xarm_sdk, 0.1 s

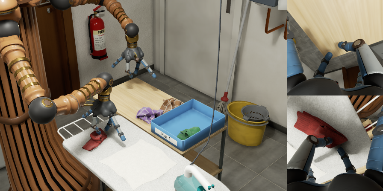R 454 -102 918, -7 -9 -99, 35 93 -11, 30, tips 0 -25 179, 144 0 160, 0 25 179, -146 0 157. L 417 412 979, 0 0 -100, -15 -99 0, 34, tips 0 27 179, 146 0 157, 0 -27 179, -146 0 158. Base. Camera 1269 -1575 2124, -32 80 -52, 93 36 -2
right.set_servo_cartesian([454.4, -102.1, 918.1, -173.8, -1.9, 159.1])
right.set_gripper_position(132)
right.move_thumb(0.0, -25.0, 179.1)
right.move_index(143.7, 0.0, 159.7)
right.move_middle(-0.3, 24.8, 179.2)
right.move_ring(-146.3, 0.0, 157.4)
left.set_servo_cartesian([416.6, 411.7, 979.3, -179.8, 0.1, -8.8])
left.set_gripper_position(148)
left.move_thumb(0.0, 26.7, 178.7)
left.move_index(146.0, 0.0, 157.5)
left.move_middle(-0.3, -26.8, 179.3)
left.move_ring(-145.7, 0.0, 157.7)
base.move(0.0, 0.0, 0.0)

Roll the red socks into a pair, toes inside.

right.set_servo_cartesian([454.4, -101.6, 902.6, -174.0, -1.9, 159.1])
right.move_index(146.9, 0.0, 156.5)
right.move_middle(-0.4, 24.9, 179.2)
right.move_ring(-145.5, 0.0, 157.9)
left.set_servo_cartesian([416.8, 412.0, 979.0, -179.8, 0.1, -8.8])
left.set_gripper_position(149)
left.move_index(146.4, 0.0, 157.4)
left.move_middle(-0.3, -26.7, 179.3)
left.move_ring(-146.0, 0.0, 157.4)
base.move(0.0, 0.1, 0.0)
